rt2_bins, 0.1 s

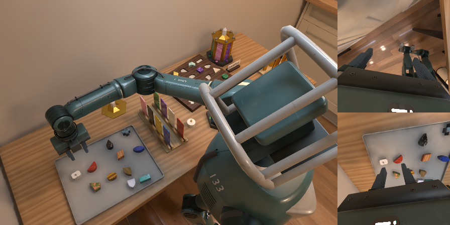R 572 -114 127, 0 0 -100, -74 -67 0, 41. L 311 362 233, 0 0 -100, 0 -100 0, 110. Base. Camera 208 295 922, 6 -62 -78, -99 -10 0

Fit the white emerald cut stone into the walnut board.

0 134 137 111 128 129 127 159 128 128 128 128 128 128 0 128 128 128
